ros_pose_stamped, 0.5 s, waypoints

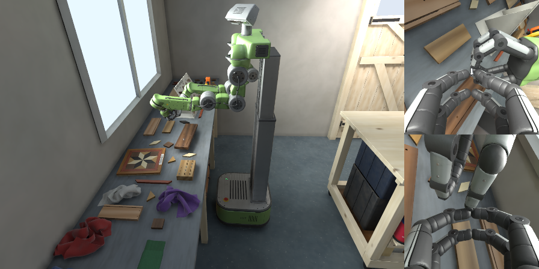R 554 21 969, 55 55 -62, 81 -19 55, 0, tips 19 -7 130, 18 6 130, -18 6 130, -18 -6 130. L 529 60 990, -13 -69 -72, -56 -55 62, 7, tips 19 12 146, 18 -11 146, -18 -8 146, -18 7 146. Base. Camera 114 1541 1729, 12 -85 -51, -99 -11 -5
right_pose: {position: {x: 0.5538, y: 0.0214, z: 0.9689}, orientation: {x: 0.638, y: 0.637, z: 0.433, w: 0.000}}
right_gripper: {position: 0.0000}
right_thumb: {thumb_x: 0.0185, thumb_y: -0.0075, thumb_z: 0.1303}
right_index: {index_x: 0.0184, index_y: 0.0063, index_z: 0.1305}
right_middle: {middle_x: -0.0184, middle_y: 0.0059, middle_z: 0.1299}
right_ring: {ring_x: -0.0184, ring_y: -0.0061, ring_z: 0.1301}
left_pose: {position: {x: 0.5294, y: 0.0600, z: 0.9898}, orientation: {x: 0.878, y: -0.294, z: 0.054, w: 0.373}}
left_gripper: {position: 0.0072}
left_thumb: {thumb_x: 0.0187, thumb_y: 0.0118, thumb_z: 0.1464}
left_index: {index_x: 0.0184, index_y: -0.0114, index_z: 0.1465}
left_middle: {middle_x: -0.0184, middle_y: -0.0082, middle_z: 0.1463}
left_ring: {ring_x: -0.0184, ring_y: 0.0071, ring_z: 0.1464}
base: {forward: 0.0000, left: 0.0000, turn_left: 0.000}

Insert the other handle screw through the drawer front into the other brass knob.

right_pose: {position: {x: 0.5539, y: 0.0215, z: 0.9689}, orientation: {x: 0.638, y: 0.637, z: 0.433, w: 0.000}}
right_thumb: {thumb_x: 0.0185, thumb_y: -0.0051, thumb_z: 0.1296}
right_index: {index_x: 0.0184, index_y: 0.0004, index_z: 0.1266}
right_middle: {middle_x: -0.0184, middle_y: 0.0016, middle_z: 0.1274}
right_ring: {ring_x: -0.0184, ring_y: -0.0017, ring_z: 0.1276}
left_pose: {position: {x: 0.5294, y: 0.0599, z: 0.9898}, orientation: {x: 0.878, y: -0.294, z: 0.053, w: 0.373}}
left_gripper: {position: 0.0000}
left_thumb: {thumb_x: 0.0187, thumb_y: 0.0069, thumb_z: 0.1444}
left_index: {index_x: 0.0184, index_y: -0.0044, index_z: 0.1435}
left_middle: {middle_x: -0.0184, middle_y: -0.0014, middle_z: 0.1437}
left_ring: {ring_x: -0.0184, ring_y: -0.0004, ring_z: 0.1438}
